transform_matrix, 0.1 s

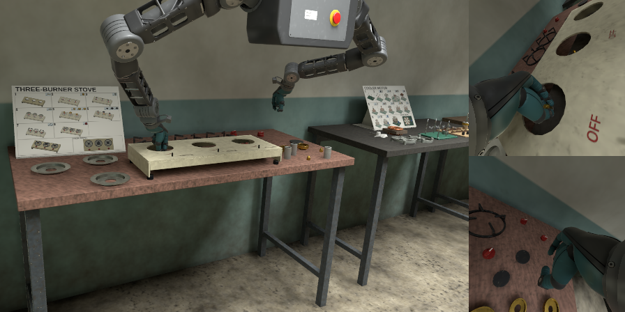R 478 -397 176, -1 0 -100, 93 -38 -1, 16, tips 17 25 106, 17 69 107, 6 43 75, -10 41 66. L 441 240 54, 0 0 -100, -68 73 0, 6, tips 15 -34 124, 24 -53 125, 6 -57 125, -10 -43 56. Base. Camera -932 943 490, 76 -59 -27, -60 -80 6
right matrix: 0.378 0.926 -0.006 0.478 0.926 -0.378 0.004 -0.397 0.002 -0.007 -1.000 0.176; gripper: 0.016; thumb: 0.017 0.025 0.106; index: 0.017 0.069 0.107; middle: 0.006 0.043 0.075; ring: -0.010 0.041 0.066
left matrix: -0.732 -0.681 0.003 0.441 -0.681 0.732 -0.002 0.240 -0.001 -0.003 -1.000 0.054; gripper: 0.006; thumb: 0.015 -0.034 0.124; index: 0.024 -0.053 0.125; middle: 0.006 -0.057 0.125; ring: -0.010 -0.043 0.056
base: 0.000 0.000 0.000

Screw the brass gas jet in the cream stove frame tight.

right matrix: 0.378 0.926 -0.006 0.478 0.926 -0.378 0.005 -0.397 0.003 -0.007 -1.000 0.176; thumb: 0.017 0.026 0.106; middle: 0.006 0.043 0.074
left matrix: -0.825 -0.565 -0.003 0.444 -0.565 0.825 0.004 0.242 0.000 0.005 -1.000 0.054; gripper: 0.000; thumb: 0.016 -0.048 0.119; index: 0.022 -0.047 0.123; middle: 0.006 -0.051 0.122
